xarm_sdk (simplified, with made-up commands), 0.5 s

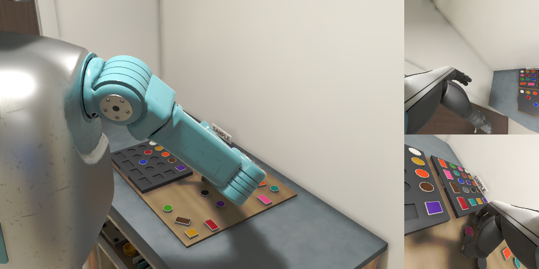R 460 -374 16, 0 -1 -100, 94 -33 0, 17, tips 17 24 106, 17 70 107, 6 43 74. L 473 -8 598, 0 0 -100, -100 0 0, 96, tips 15 12 123, 21 -106 124, 4 -106 125. Base. Camera -668 -440 830, 86 7 -51, 10 -99 3
right.set_servo_cartesian([460.3, -373.6, 15.6, 179.8, 0.3, 70.4])
right.set_gripper_position(153)
right.move_thumb(16.6, 24.3, 106.0)
right.move_index(16.9, 69.9, 107.5)
right.move_middle(6.0, 43.2, 74.3)
left.set_servo_cartesian([472.6, -8.3, 598.4, 180.0, 0.0, -90.0])
left.set_gripper_position(850)
left.move_thumb(15.2, 12.0, 123.1)
left.move_index(21.2, -105.7, 124.2)
left.move_middle(4.1, -106.2, 125.3)
base.move(0.0, 0.0, 0.0)

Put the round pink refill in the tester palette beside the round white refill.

right.set_servo_cartesian([460.5, -373.5, 8.6, 179.8, 0.3, 70.5])
right.set_gripper_position(154)
right.move_thumb(16.5, 24.2, 106.0)
right.move_index(17.2, 69.9, 107.8)
right.move_middle(6.0, 43.2, 74.4)
